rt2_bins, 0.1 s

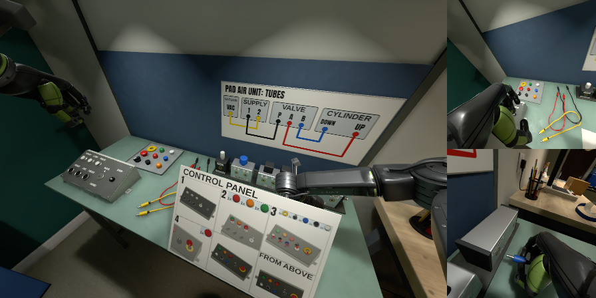R 452 -324 37, 35 -16 -92, -39 -92 1, 2, tips 17 34 106, 19 58 107, 6 45 63, -10 43 56, -22 42 51. L 442 339 413, 10 -28 -95, -94 -34 1, 21, tips 17 -22 106, 17 -72 107, 6 -44 74, -10 -40 66, -21 -39 59. Base. Head 0 37. Camera 110 1 577, 80 0 -60, 1 -100 0

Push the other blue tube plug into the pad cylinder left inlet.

0 131 127 128 128 128 128 255 128 128 128 128 128 128 128 128 128 128 128 128 128 128 128 128 128 128 128 128 128 199 128 128 128 128 128 128 128 128 128 128 128 128 128 128 128 128 128 128 128 128
